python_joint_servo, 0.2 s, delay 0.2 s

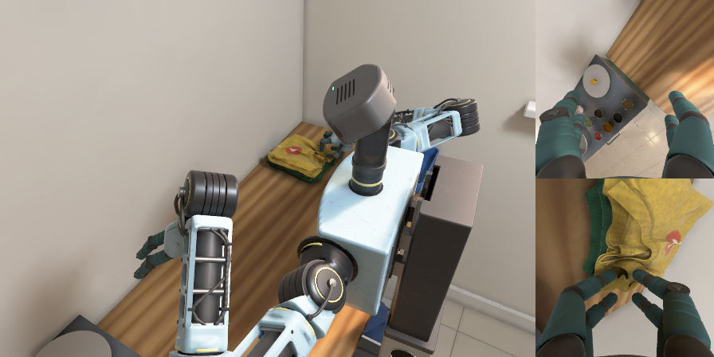R joints 84 130 -111 124 50 -28 13, 324 -571 82, 63 -27 -73, 78 15 61, 20, tips 18 -19 131, 19 18 131, -19 18 131, -19 -18 131. L joints 128 87 -67 134 116 -116 87, 297 311 402, 42 3 -91, -74 -56 -37, 112, tips 19 66 131, 19 -66 131, -19 -66 131, -19 67 131. Torso joints 656. Base. Camera -82 653 987, 37 -68 -63, -89 -45 -4
right.servo_j([1.464, 2.274, -1.944, 2.167, 0.869, -0.485, 0.233])
right.gripper.move(0.020)
right.move_thumb(0.018, -0.019, 0.131)
right.move_index(0.019, 0.018, 0.131)
right.move_middle(-0.019, 0.018, 0.131)
right.move_ring(-0.019, -0.018, 0.131)
left.servo_j([2.233, 1.511, -1.168, 2.337, 2.026, -2.020, 1.517])
left.gripper.move(0.112)
left.move_thumb(0.019, 0.066, 0.131)
left.move_index(0.019, -0.066, 0.131)
left.move_middle(-0.019, -0.066, 0.131)
left.move_ring(-0.019, 0.067, 0.131)
torso.move(0.656)
base.move(0.000, 0.000, 0.000)

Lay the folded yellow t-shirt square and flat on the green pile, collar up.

right.servo_j([1.208, 2.273, -1.741, 2.124, 1.271, -0.383, -0.136])
right.move_thumb(0.018, -0.018, 0.131)
